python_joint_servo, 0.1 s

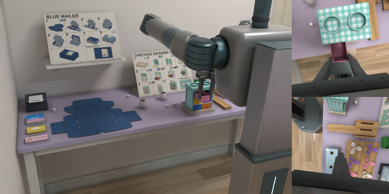R joints 83 56 -81 109 -92 95 -36, 569 -325 220, 0 0 -100, 100 -2 0, 0. L joints 98 10 -113 128 -103 71 -60, 409 -8 138, 10 0 -99, 0 -100 0, 56. Torso joints 764. Base. Camera -884 783 762, 87 -30 -39, -32 -95 1
right.servo_j([1.455, 0.969, -1.407, 1.910, -1.614, 1.654, -0.620])
right.gripper.move(0.000)
left.servo_j([1.704, 0.174, -1.969, 2.234, -1.801, 1.245, -1.044])
left.gripper.move(0.056)
torso.move(0.764)
base.move(0.000, 0.000, 0.000)

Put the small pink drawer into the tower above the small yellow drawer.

left.servo_j([1.704, 0.183, -1.970, 2.212, -1.796, 1.239, -1.074])
left.gripper.move(0.054)
base.move(0.000, 0.000, -0.001)
